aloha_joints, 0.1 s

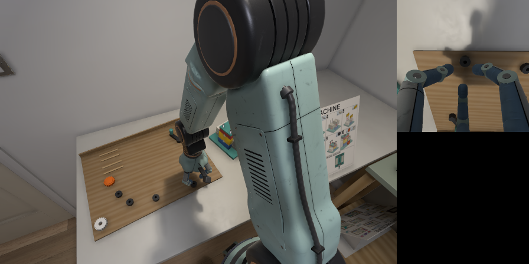R joints 9 18 133 2 21 -60, 325 -55 80, 0 -1 -100, 65 76 -1, 36, tips 0 -26 147, 22 13 147, -22 13 146. Torso joints 273. Base. Head -39 48. Camera 34 161 721, 52 -42 -74, -63 -78 0
[0.151, 0.308, 2.325, 0.031, 0.372, -1.043, 0.25, 0.000, -0.026, 0.147, 0.022, 0.013, 0.147, -0.022, 0.013, 0.146, 0.273, 0.000, 0.000, 0.000, -0.680, 0.838]

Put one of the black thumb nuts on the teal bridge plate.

[0.140, 0.312, 2.330, 0.048, 0.365, -1.059, 0.25, 0.000, -0.026, 0.147, 0.022, 0.013, 0.147, -0.023, 0.013, 0.146, 0.273, 0.000, 0.000, 0.000, -0.678, 0.838]
